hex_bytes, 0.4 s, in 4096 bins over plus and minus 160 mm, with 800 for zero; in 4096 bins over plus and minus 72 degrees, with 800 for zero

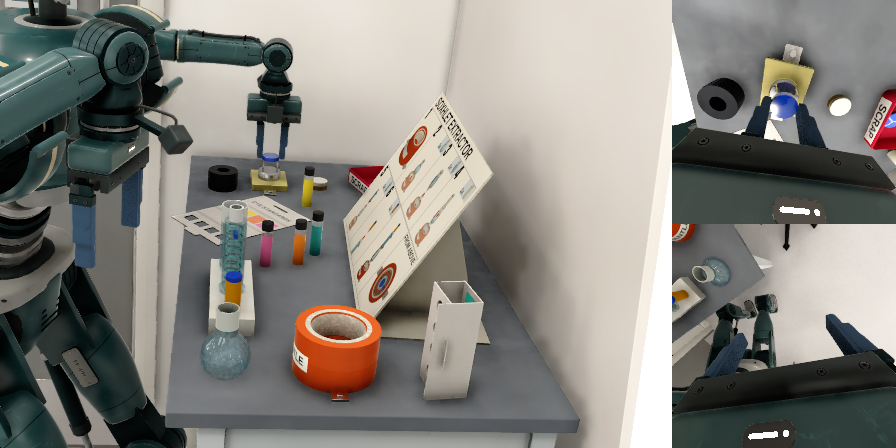R -214 431 926, -1 100 0, -19 -1 -98, 110. L -77 616 1812, 1 100 -1, 99 -1 11, 36. Base. Camera 1539, 4 39 92, 99 -10 0

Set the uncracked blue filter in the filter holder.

80080080080080080000080680387E800800800B11800800800
